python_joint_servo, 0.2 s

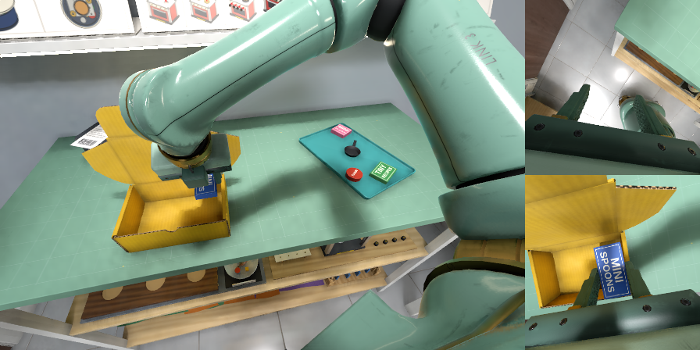R joints 130 23 -111 118 117 -94 140, 473 -92 133, 35 -13 -93, -33 -94 1, 40. L joints 129 92 -106 124 125 -110 68, 408 425 131, 20 1 -98, 0 -100 -1, 70. Torso joints 251. Base. Head -32 46. Camera 172 -42 437, 59 -37 -72, -52 -85 0
right.servo_j([2.266, 0.405, -1.929, 2.068, 2.035, -1.641, 2.451])
right.gripper.move(0.040)
left.servo_j([2.255, 1.599, -1.849, 2.169, 2.178, -1.920, 1.189])
left.gripper.move(0.070)
torso.move(0.251)
base.move(0.000, 0.000, 0.000)
head.move(-0.551, 0.800)

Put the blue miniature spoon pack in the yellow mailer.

right.servo_j([2.232, 0.235, -1.911, 1.871, 2.065, -1.635, 2.441])
right.gripper.move(0.030)
left.servo_j([2.255, 1.600, -1.849, 2.169, 2.178, -1.918, 1.186])
